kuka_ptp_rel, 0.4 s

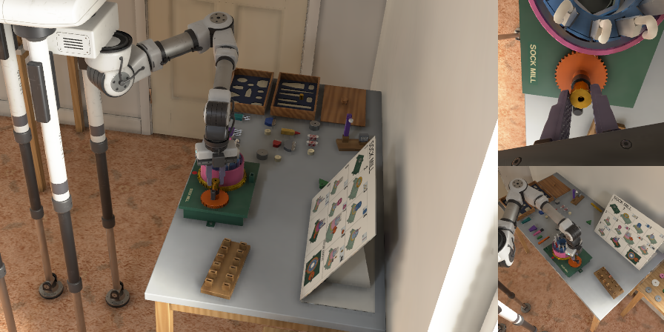R joints -48 100 98 134 88 77 -17, 569 -106 124, 0 0 -100, 92 38 0, 24. Torso joints 666. Base. Camera 841 -1561 1272, -10 80 -59, 99 16 5

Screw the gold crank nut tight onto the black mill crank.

PTP_REL {A1 -0.15, A2 -0.50, A3 -0.23, A4 0.26, A5 0.47, A6 0.26, A7 45.84}
GRIP(0.0)
